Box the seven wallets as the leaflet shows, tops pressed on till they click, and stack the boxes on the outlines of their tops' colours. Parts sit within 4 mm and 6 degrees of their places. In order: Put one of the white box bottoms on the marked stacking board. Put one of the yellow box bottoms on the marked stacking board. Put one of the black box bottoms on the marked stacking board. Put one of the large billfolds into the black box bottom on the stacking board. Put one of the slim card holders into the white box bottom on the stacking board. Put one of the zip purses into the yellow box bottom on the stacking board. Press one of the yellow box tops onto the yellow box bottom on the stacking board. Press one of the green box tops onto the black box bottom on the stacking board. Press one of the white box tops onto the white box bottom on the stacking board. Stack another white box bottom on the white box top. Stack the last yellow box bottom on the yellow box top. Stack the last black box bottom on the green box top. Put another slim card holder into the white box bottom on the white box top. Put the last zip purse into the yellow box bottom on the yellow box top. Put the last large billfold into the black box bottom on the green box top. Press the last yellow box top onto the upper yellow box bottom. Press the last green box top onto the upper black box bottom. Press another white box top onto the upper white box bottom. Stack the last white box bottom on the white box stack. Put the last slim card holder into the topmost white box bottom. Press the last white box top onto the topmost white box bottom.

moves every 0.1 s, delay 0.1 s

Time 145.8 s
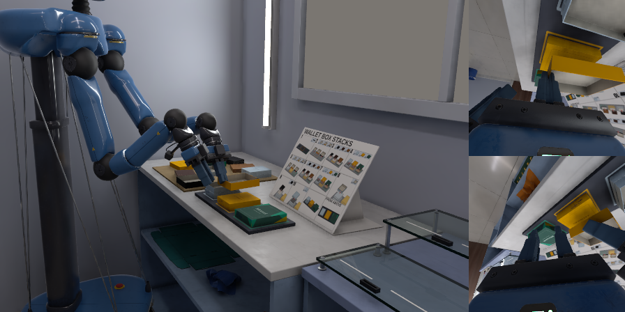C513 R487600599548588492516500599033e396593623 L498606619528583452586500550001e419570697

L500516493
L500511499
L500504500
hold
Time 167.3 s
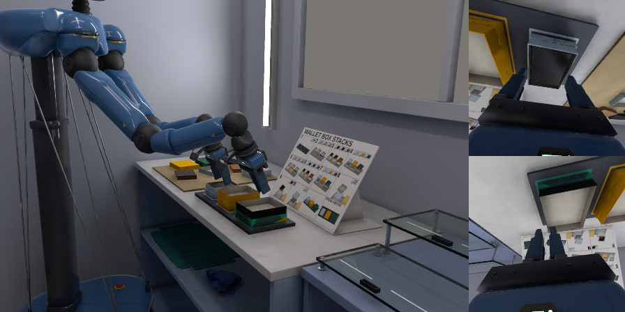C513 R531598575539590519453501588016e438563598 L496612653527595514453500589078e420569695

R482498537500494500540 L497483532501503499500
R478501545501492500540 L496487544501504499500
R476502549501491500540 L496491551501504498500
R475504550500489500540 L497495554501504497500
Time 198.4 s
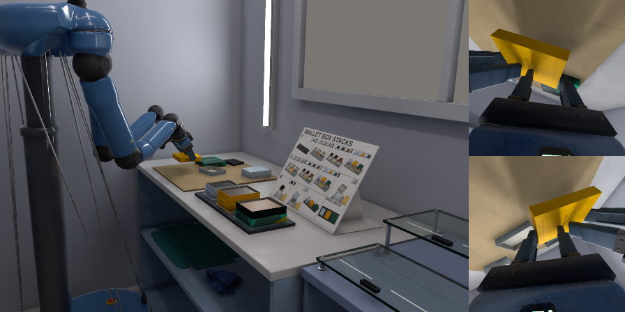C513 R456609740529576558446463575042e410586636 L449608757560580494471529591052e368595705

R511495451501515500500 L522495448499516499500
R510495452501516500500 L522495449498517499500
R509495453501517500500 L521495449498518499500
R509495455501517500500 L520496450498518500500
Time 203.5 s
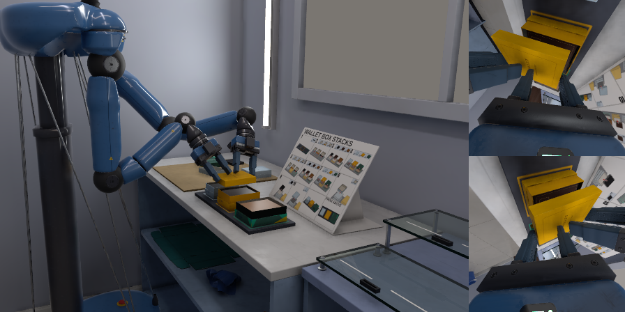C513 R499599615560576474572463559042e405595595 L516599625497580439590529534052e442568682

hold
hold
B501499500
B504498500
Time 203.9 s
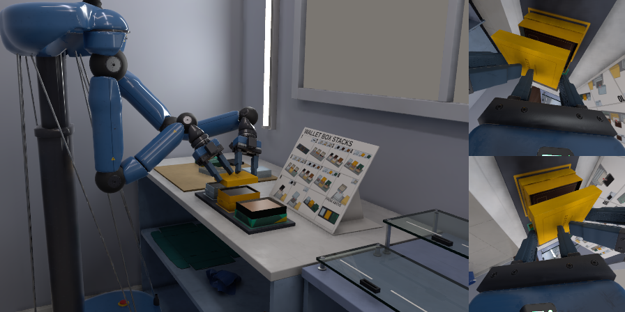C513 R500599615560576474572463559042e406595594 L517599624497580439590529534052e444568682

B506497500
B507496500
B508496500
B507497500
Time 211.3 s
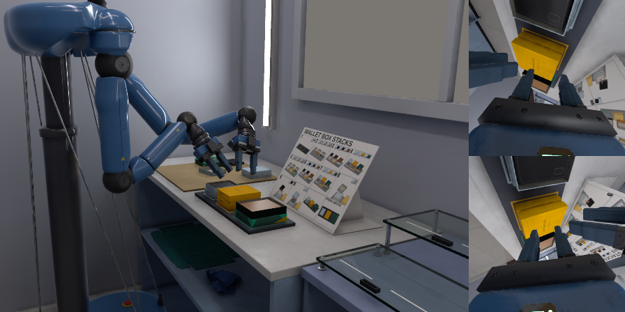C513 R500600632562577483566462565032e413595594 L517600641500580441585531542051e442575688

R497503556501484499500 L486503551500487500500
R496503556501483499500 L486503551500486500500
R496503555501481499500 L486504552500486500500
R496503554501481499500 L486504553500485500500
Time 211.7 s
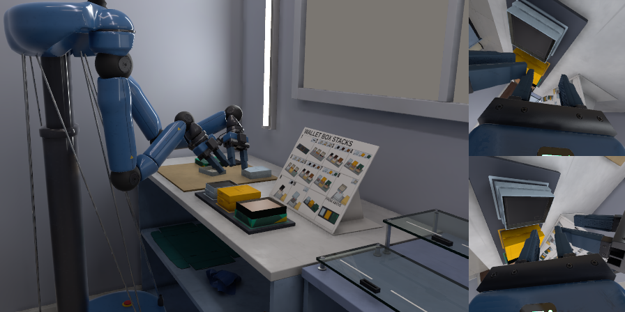C513 R498601656565576499547460579032e417595600 L510601664512580442575531558051e430584698

R496503553502481499500 L486504552500484500500
R497503553502481499500 L485503551500483500500
R498502552502481499500 L485503550500483500500
R498502552502481498500 L484504550500483501500
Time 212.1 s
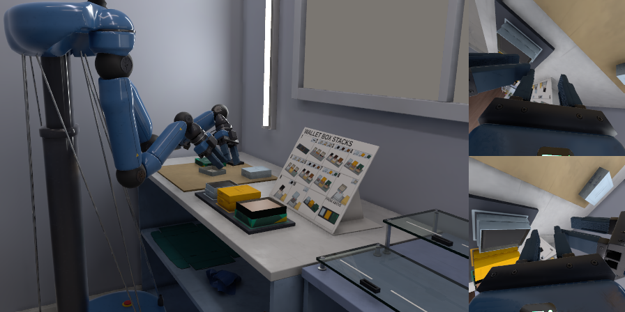C513 R495603678563575518524459588030e421595606 L504603688528580447558530575048e418589705

R498502552502481498500 L484504550499483501500
R499502552502481499500 L483505550499483501500
R499502552503481499500 L483505550500483501500
R499502552503482498500 L482504550500484501500
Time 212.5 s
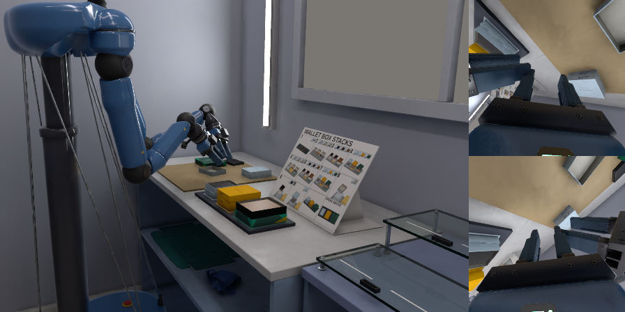C513 R492604700556575536497458591031e424593613 L498604711542580456536530588048e408592708

R499501553503483498500 L482504550499484501500
R500501553503483498500 L482505550499484501500
R500502555503482499500 L482505550500484501500
R499502557503483499500 L481505551500485501500
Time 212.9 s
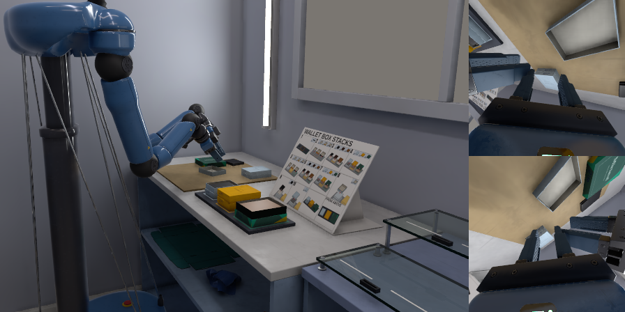C513 R489605722544573552472456585031e428590623 L491605734553579469511530595048e402593710

R499501557503484499500 L481504551500486501500
R499501558503485499500 L481504550499487502500
R499502558503486499500 L482504549499488502500
R499503556502488499500 L482504549499489501500
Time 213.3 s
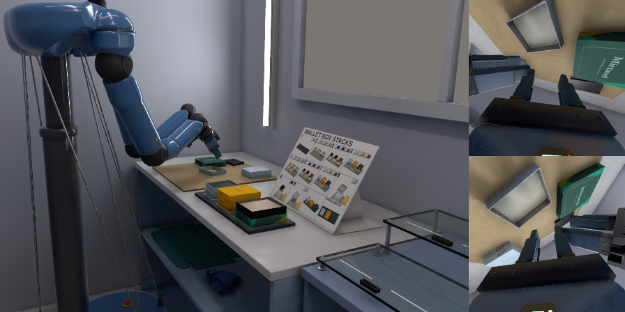C513 R485607746528572563451454574031e434583636 L483606758559579482488530595048e400593714

R500505550502491499500 L482504549500490501500
R501508542502494499500 L482504548500491501500
R501511529502496499500 L484505544499492501500
R499511516501498500500 L488506540500493500500
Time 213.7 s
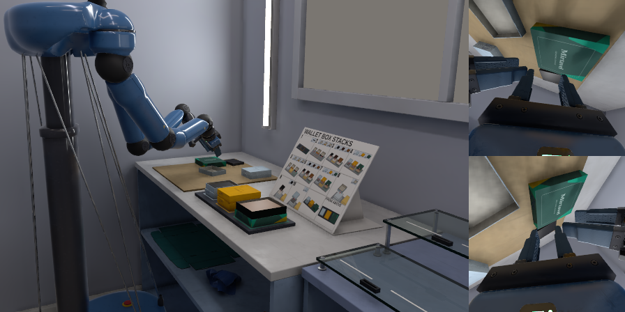C513 R484609766519571568440453565032e439572651 L476608780561579492473530591051e400592721

R500508506 L492507529501496500500
R501503501 L494508517500497500500
L497505508
L499502503
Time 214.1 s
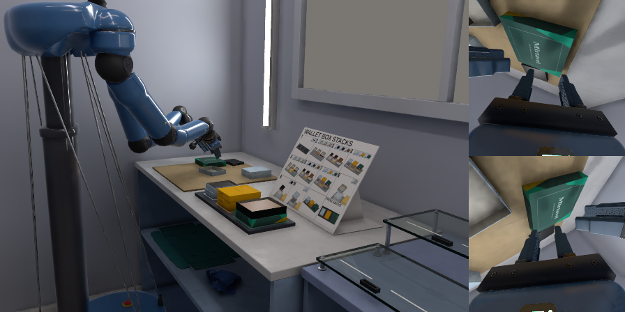C513 R483612769518570569440453564032e440568655 L472612791561579495467531589051e400590726

hold
hold
R500500500
L500500499
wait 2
R500505499500499500500 L500505499
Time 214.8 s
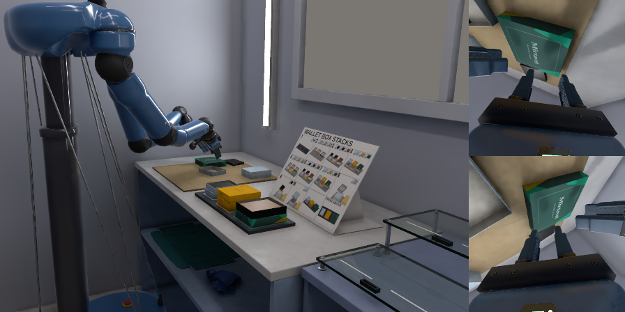C513 R483612768518570569440453564032e440568655 L472612791561579496467531589051e400590726

R500510499 L499510498501501501500
R499515499 L499515499
R499517500 L500517500
R499515500 L500515500
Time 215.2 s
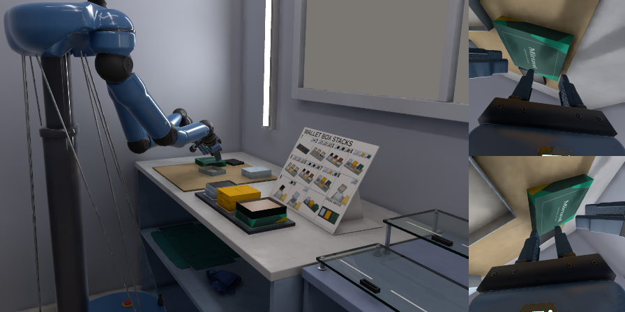C513 R483616768518570569439453564032e440568655 L472616791560580496468530590051e400590725

R500508500 L500509499
R499503501 L500504498
R499501503 L501501497
R498500504 L502500495
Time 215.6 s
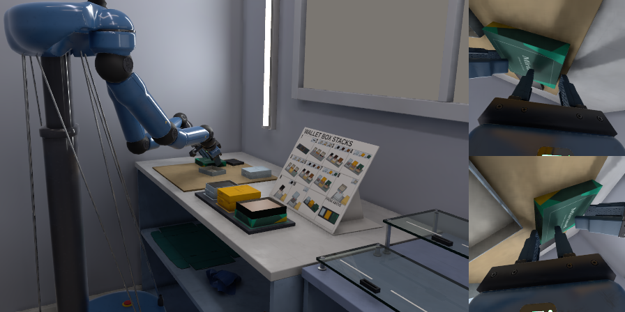C513 R483621768518570569439453564032e441567656 L472621790560580496468530590051e399591724

R498498504 L502499495
R497494504 L502494495
R497489503 L502489496
R498485503 L502486497
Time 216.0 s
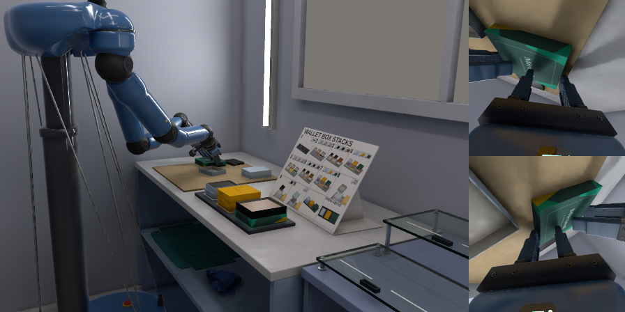C513 R483620769518571568439454564034e441566657 L472620789560580497467529590052e399591723

R498485502 L502486497
R498490502 L501491497
R498496502
hold
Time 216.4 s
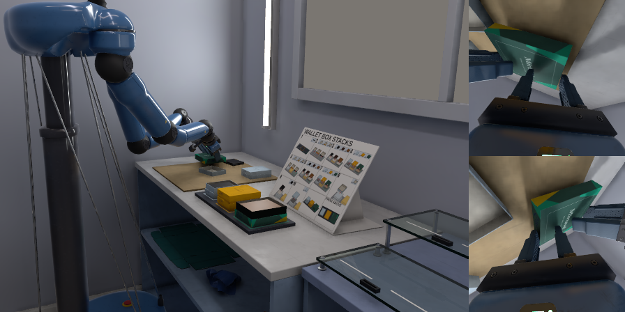C513 R483615769518571568439454565033e440567656 L472615789560580497467528590052e400591724

L502499497
hold
R498494502 L501495496
R498490501 L502491495
R500485494501501501500 L505487488498502499500
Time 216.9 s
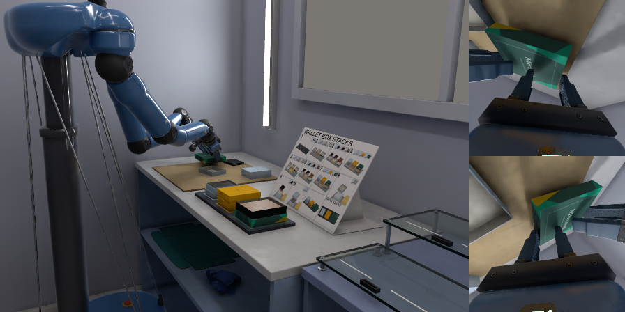C513 R483614769518571568439454565034e440567656 L472614789560580497467528590052e400591724

R504483484502503501500 L509484479498504499500
R507484472502505500500 L514485468499506500500
R509488462501507500500 L518489458499508500500
R511491456501509501500 L520492452498510499500
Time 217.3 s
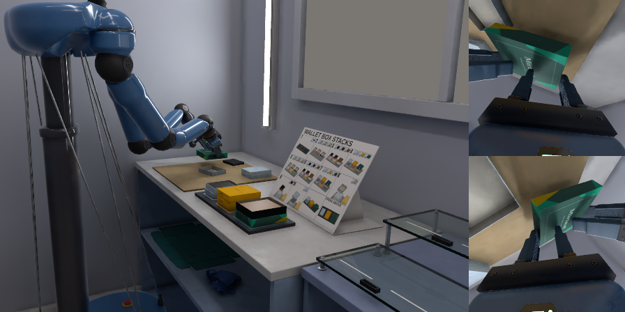C513 R485608762521571567442454567034e439573650 L476608782560580494471528591052e401591723

R511493454502510501500 L521494450498511499500
R511495454501512500500 L522496450498513500500
R511495454501513500500 L522496450498514500500
R510495454501513500500 L522495450498515499500
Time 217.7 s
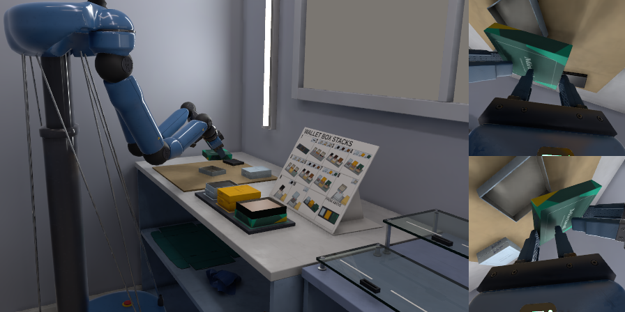C513 R491605741532571563453454576034e436583636 L485605763558580485485528595052e402592718

R510496454501514500500 L522495449498515499500
R510495455502515500500 L522495449498515499500
R510495456502515500500 L522495449498516500500
R510495456501515500500 L522496449498517500500
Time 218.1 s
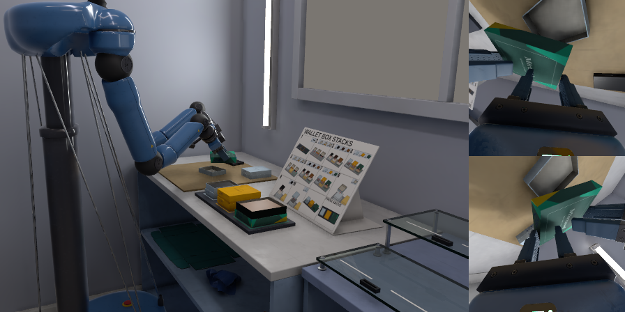C513 R496604720544571555470454583034e431589624 L495603743554580473505528596052e406592715

R509495457501515500500 L521496450498517500500
R510496458501515500500 L521496450498516500500
R510496459501516500500 L520495450498516500500
R510495459501516500500 L520495449498517500500
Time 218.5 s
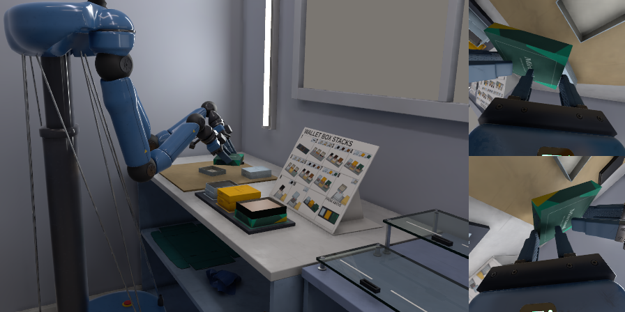C513 R501602701556571544490454588034e427592615 L505602723546580462527529592052e414590713

R510495459502515500500 L519496449498517500500
R510495460502515499500 L518496450498516500500
R511495460501515499500 L518496450499515500500
R511495461501514499500 L518495450499515500500
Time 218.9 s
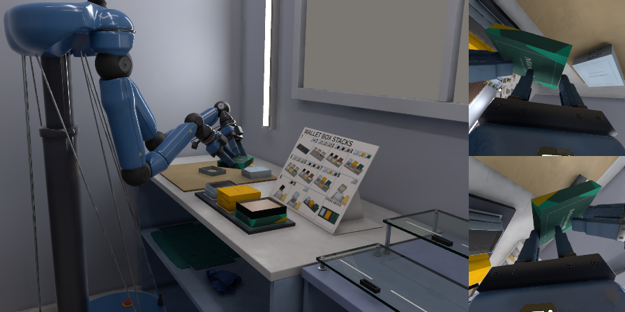C513 R505601682564571530511453588034e424594608 L514600703535580452548529583052e423586710

R511495461501514499500 L518495449498515501500
R512495461501514499500 L517496449498514501500
R513495460501513499500 L516496450498513501500
R513495460501512499500 L516496450499512501500
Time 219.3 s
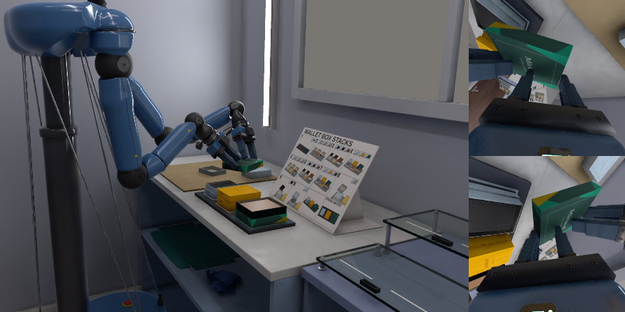C513 R510599665569571516529454584034e422595604 L523598683525580446564529571053e435581705

R513495461501511499500 L516496450499512500500
R513496461501510499500 L515496451498511500500
R513496462501509499500 L514497452498510501500
R512498467501508499500 L512498458499508501500
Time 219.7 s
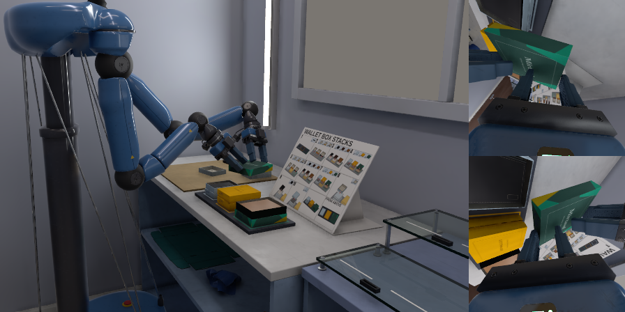C513 R516597647570571504542453578034e420595601 L531597663515580442575529559052e446573698

R511500472500506499500 L509500465499506501500
R508501480500504499500 L505502474499504501500
R506502488 L503503482499503501500
R504502495501501498500 L500503490
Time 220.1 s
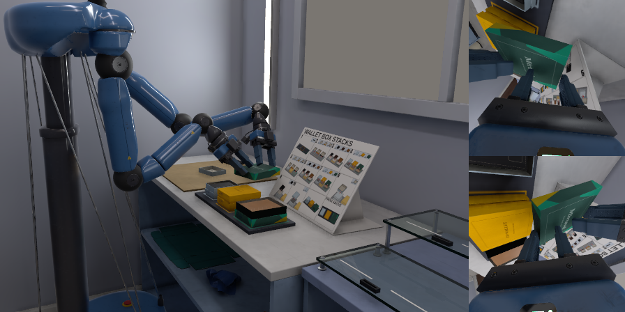C513 R520598634570571497550454574034e420595599 L537597649510580441580529552052e453565692

R502501499 L498502495
hold
hold
hold
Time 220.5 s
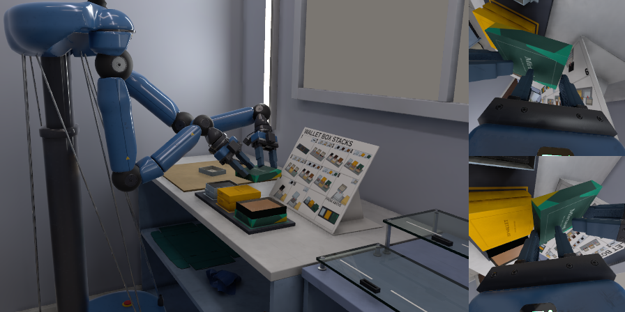C513 R521599633571571497550453573034e419595598 L538598647509580441581529552052e454564691

hold
B500499498
B500497496
B500495494
B500493493
B501492492
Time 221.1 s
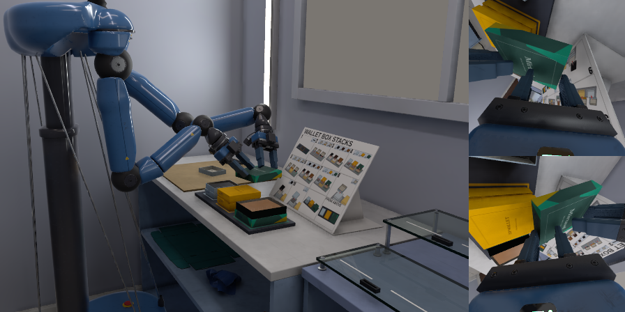C513 R521598630571571496551454573034e419595597 L538598644509580440581529551052e455564689

B501492490
B500491489
B500490488
B501490488
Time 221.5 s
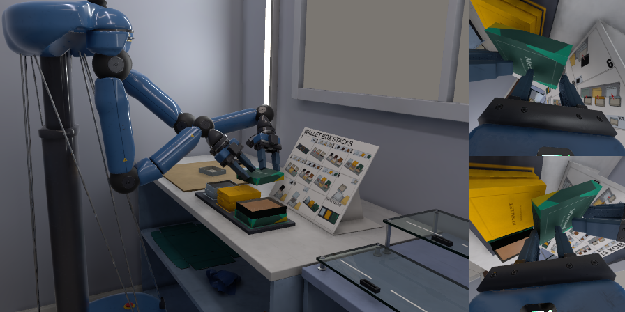C513 R522599622571571494553454571034e419595592 L539598636507580440583529548052e457564683

B501490488
B500490489
B500491489
B500492490
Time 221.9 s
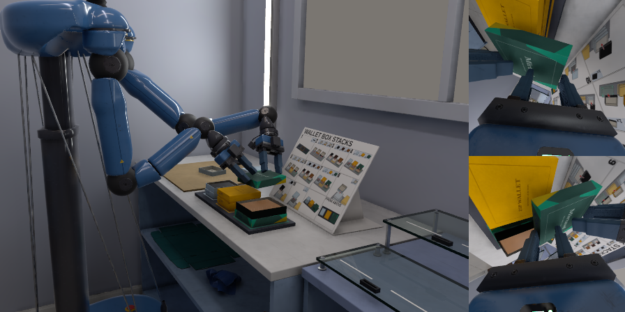C513 R522599613570571491555453569034e418595586 L540598626505580440584529545052e460564676

B500493491
B500494493
R502499502 B501495495
B501497497
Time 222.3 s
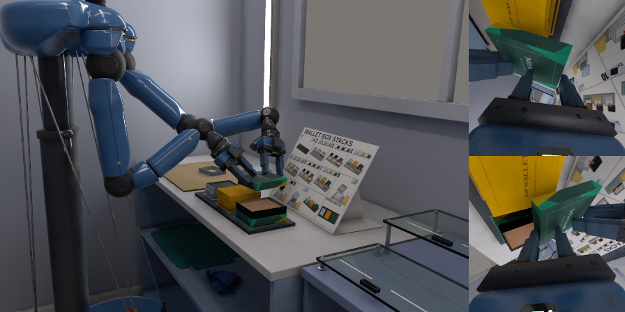C513 R522599606570571489557453567034e417595582 L541598618503580440586529543052e462564671

hold
B500499498
B500498497
B500496495
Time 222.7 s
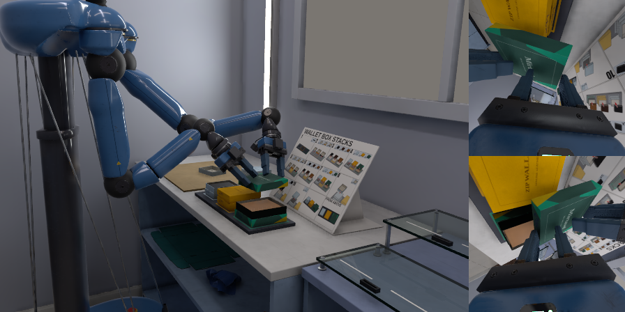C513 R523599604570571489558454567034e418595581 L541598617503580440586529542052e462564670

B500494494
B500493492
B500492490
B500491489
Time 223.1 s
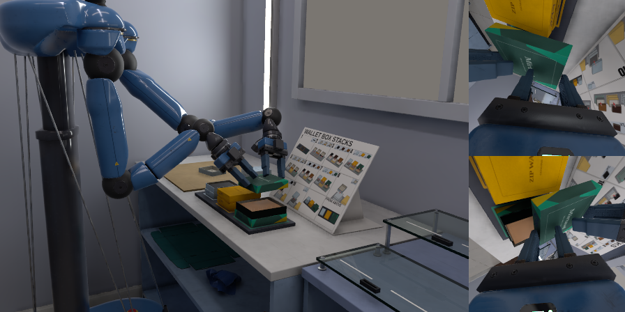C513 R522599599570571487559454566034e417595579 L541598611502580440587529541052e464564666

B501490489
B501490488
B500490488
B500491489
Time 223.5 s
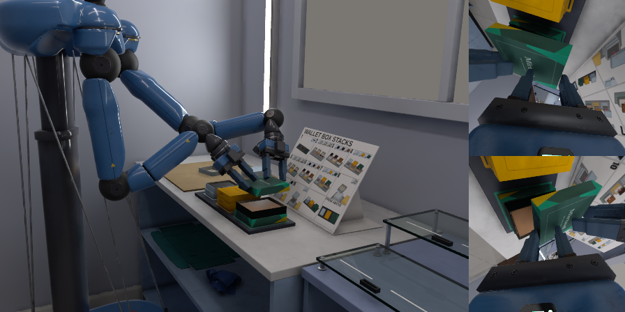C513 R522598591569571485561454564034e416595573 L541598602500580440588529538052e466564659

B501491490
B501492491
B500494492
B500496494
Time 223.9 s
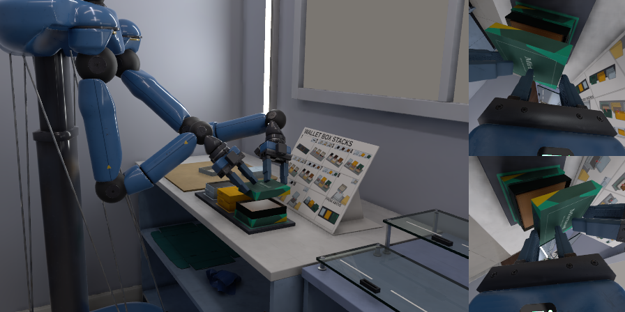C513 R521599582569571483563453562034e415595568 L541598593498580440589529535052e467564653

B500497497
hold
hold
hold
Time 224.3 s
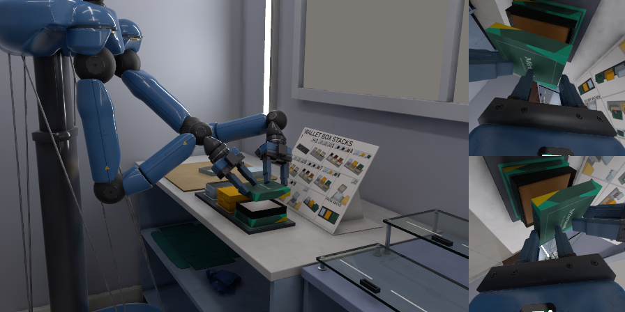C513 R521599579569571482564453561034e415595567 L541598590497580440590529534052e468564650

R502501501501500500500 L497502498500501502500
R502502501502500502500 L497505497500501504500
R502503500503500504500 L497507496501501506500
R502504500503500505500 L497508497502501508500
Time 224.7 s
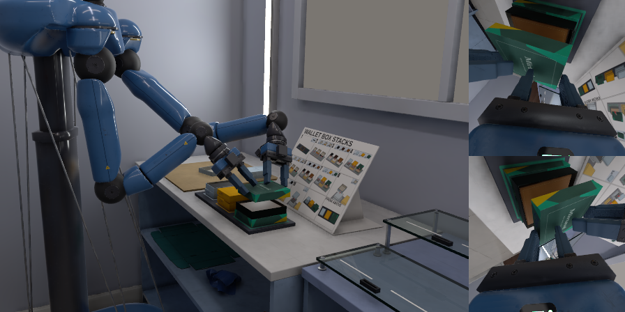C513 R521599580567572482565454561034e416595567 L541599590495580440589530534052e469563650

R502504501503500505500 L497508497502501508500
R502503501503500504500 L497507498502501506500
R502502501 L496504498
L496501498500500502500
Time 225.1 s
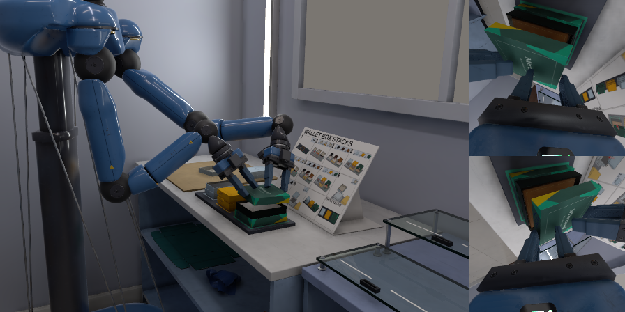C513 R521601579560578485569458559034e419595568 L541603589488581443587537534052e472558649

hold
R502499501
hold
hold
R503503501 L497504498499500502500
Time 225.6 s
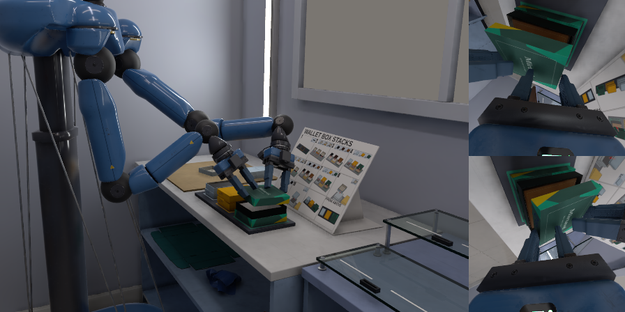C513 R521602579560579485570459559034e420595568 L541603589488582444586537535052e472557648

R503506502500499500500 L497507499499500503500
R502506502 L497507499
R502504502 L497506498
R502504501 L497505498
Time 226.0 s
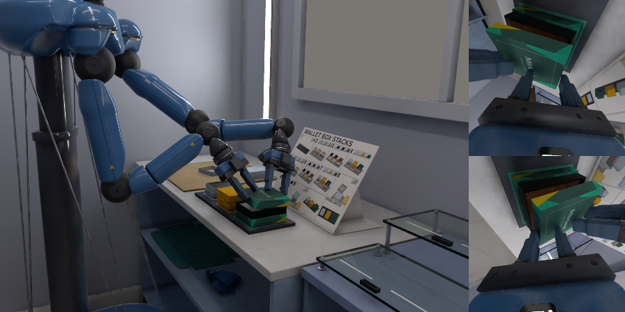C513 R521604579559579485570460559034e419595568 L541605590487581443586538535052e473557649

R502503501 L496504498
R500502503 L494503500
R497501505 L492502501
R497500504 L491501501
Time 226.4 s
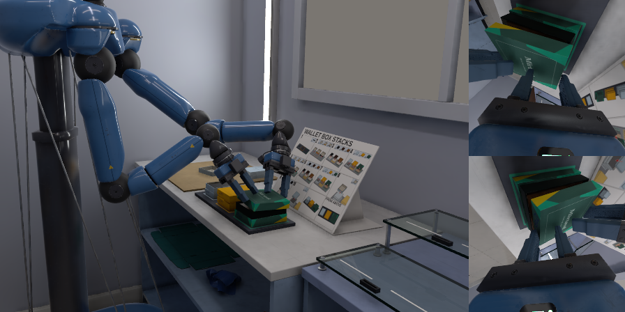C513 R521605579559579485570460559034e418595568 L541607590487581443586538535052e473557649

R497499502 L491500499
R498499502501500498500 L492500498
R500500502 L493501498499501501500
R500501502500500497500 L494501499498501500500
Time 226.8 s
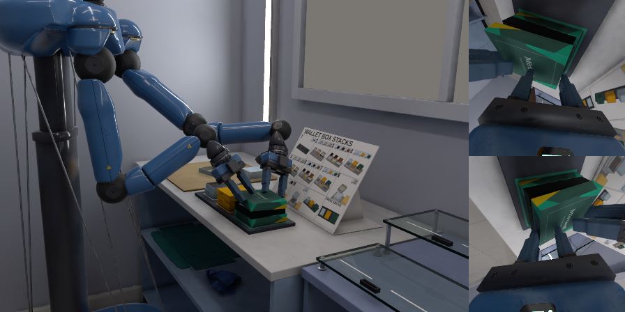C513 R519606580559579485570460559034e416595567 L539607591487581443586538535053e471560649

R500502503499500495500 L493502499498500499500
R499502503499499494500 L493502499498500497500
R499502503499499493500 L493501498497501496500
R500503503499500493500 L493501498497501496500
